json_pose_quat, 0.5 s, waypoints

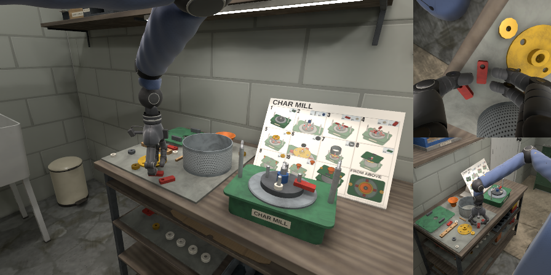R 697 -78 33, 0 0 -100, 69 73 0, 31, tips 0 -28 159, 15 26 160, -15 26 160. Base. Camera 351 -758 433, 61 71 -35, 76 -65 1
{"arm": {"position": [0.697, -0.078, 0.033], "rotation": [0.001, 0.369, 0.929, 0.001], "gripper": 0.031, "thumb": [0.000, -0.028, 0.159], "index": [0.015, 0.026, 0.160], "middle": [-0.015, 0.026, 0.160]}, "base": [0.000, 0.000, 0.000]}

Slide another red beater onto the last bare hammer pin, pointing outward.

{"arm": {"position": [0.696, -0.076, 0.027], "rotation": [0.001, 0.369, 0.929, 0.002], "thumb": [0.000, -0.028, 0.160], "index": [0.015, 0.025, 0.160]}}
